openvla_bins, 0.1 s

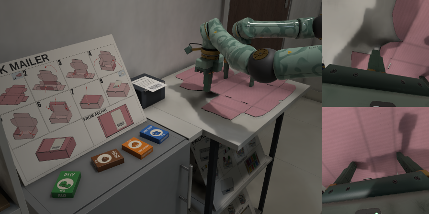R 321 -113 1284, 1 87 49, -74 -33 59, 109. L 170 -70 1146, -2 89 46, 67 -33 66, 0. Base. Camera 542, -1 -87 -49

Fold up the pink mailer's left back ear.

128 128 128 128 128 128 254 133 121 130 132 130 125 0 128 128 128
